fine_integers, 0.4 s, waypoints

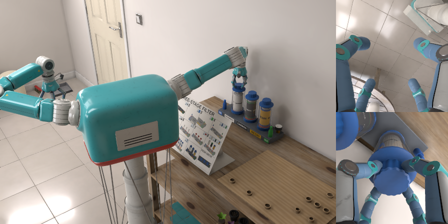R 284 -765 227, 1 0 -100, 99 14 1, 41, tips 0 -26 122, 26 0 122, 0 28 122, -28 0 122. L 355 295 346, 0 0 -100, -9 -100 0, 80, tips 0 46 123, 47 0 123, 0 -47 123, -46 0 123. Base. Camera -1408 338 1259, 80 -30 -52, -38 -92 -5
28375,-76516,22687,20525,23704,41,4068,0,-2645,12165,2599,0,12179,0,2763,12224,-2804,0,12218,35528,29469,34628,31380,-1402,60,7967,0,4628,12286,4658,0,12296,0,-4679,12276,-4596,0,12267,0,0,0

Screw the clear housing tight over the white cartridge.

28189,-76672,22765,23501,20761,26,4431,0,-2891,12173,2851,0,12211,0,3007,12242,-3036,0,12234,35491,29442,34636,31381,-1402,64,7969,0,4568,12285,4704,0,12296,0,-4712,12277,-4563,0,12268,-3,-2,-2
